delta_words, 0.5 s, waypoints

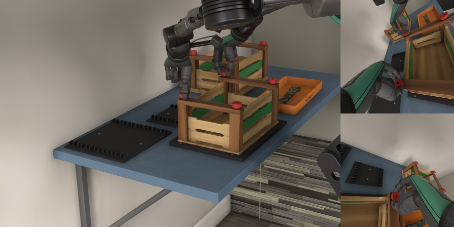R 159 511 1751, 0 100 -1, -52 1 86, 19, tips 15 30 123, 24 63 124, 6 64 125, -10 43 56, -22 42 51. L 26 510 1540, -1 100 0, -1 0 -100, 18, tips 16 -31 124, 24 -63 124, 6 -65 124, -10 -43 56, -22 -42 51. Base. Camera 667, -1 35 94, 100 3 0

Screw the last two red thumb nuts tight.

R left 2 up 1 away 2 cw 52 tipright 1 close 15t503520493i499490497m500490496r500500500l500500500 L left 3 up 1 away 1 cw 51 close 15t500480493i499509497m500510496r500500500l500500500 B500500500
